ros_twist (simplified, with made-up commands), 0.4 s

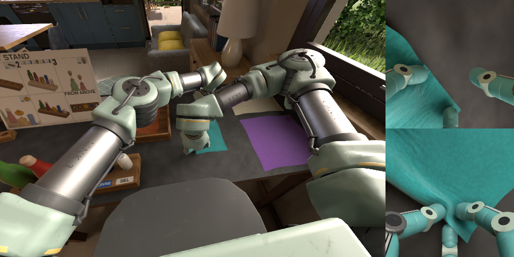R 416 -81 21, 31 -9 -95, -95 -15 -29, 15, tips 0 -14 147, 13 8 147, -15 9 147. L 636 -144 22, 41 7 -91, 90 15 42, 53, tips 0 33 147, 32 -17 146, -31 -17 147. Base. Head -10 48. Camera 103 -15 478, 66 -12 -75, -17 -98 0

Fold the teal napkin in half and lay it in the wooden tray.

right_twist: {linear: {x: -0.005, y: 0.003, z: -0.002}, angular: {x: 0.17, y: -0.01, z: -0.06}}
right_gripper: {position: 0.000}
right_thumb: {thumb_x: 0.000, thumb_y: 0.025, thumb_z: -0.012}
right_index: {index_x: -0.028, index_y: -0.016, index_z: -0.017}
right_middle: {middle_x: 0.027, middle_y: -0.016, middle_z: -0.017}
left_twist: {linear: {x: -0.005, y: 0.006, z: -0.004}, angular: {x: 0.00, y: 0.00, z: 0.00}}
left_gripper: {position: 0.039}
left_thumb: {thumb_x: 0.000, thumb_y: -0.006, thumb_z: -0.003}
left_index: {index_x: -0.008, index_y: 0.005, index_z: -0.003}
left_middle: {middle_x: 0.006, middle_y: 0.004, middle_z: -0.003}
cmd_vel: {linear: {x: 0.000, y: 0.000}, angular: {z: 0.000}}
head: {pan: 0.00, tilt: 0.00}
